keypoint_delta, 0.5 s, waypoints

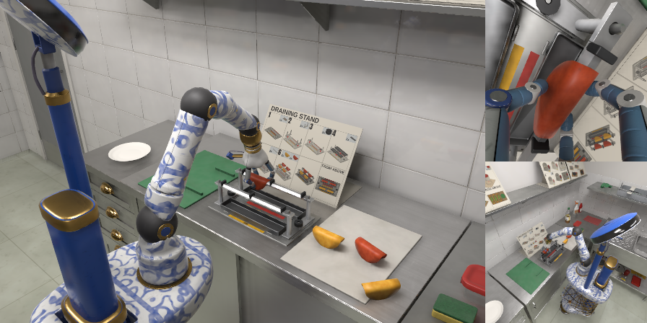R 29 824 1398, 12 97 22, 65 -25 71, 49, tips 0 -34 147, 27 17 147, -27 17 146. Base. Camera 1816, -2 47 88, 100 4 0

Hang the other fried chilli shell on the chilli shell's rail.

R500500500489504488511496512t500493499i509504500m492504500
